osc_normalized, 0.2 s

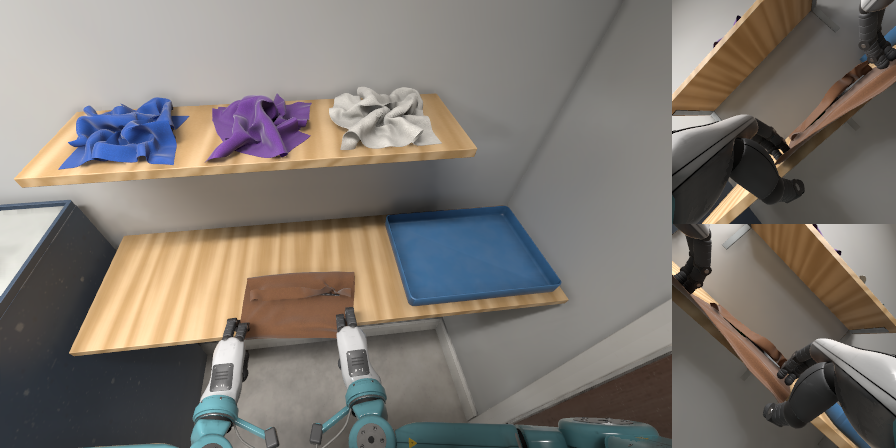R 378 -57 -5, 64 0 -77, 77 0 64, 40, tips 15 19 124, 21 74 126, 4 74 125. L 382 148 -5, 64 -1 -76, -76 0 -64, 40, tips 15 -20 124, 21 -74 125, 4 -75 125. Base. Camera 124 -9 612, 67 -8 -74, -12 -99 0

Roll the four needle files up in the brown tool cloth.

[-0.013, -0.004, 0.000, 0.000, 0.000, 0.000, 0.18, 0.000, 0.000, 0.000, 0.000, 0.000, 0.000, 0.000, 0.000, 0.000, -0.017, 0.000, 0.003, 0.000, 0.000, 0.000, 0.18, 0.000, 0.000, 0.000, 0.000, 0.000, 0.000, 0.000, 0.000, 0.000, 0.000, 0.000, 0.000]
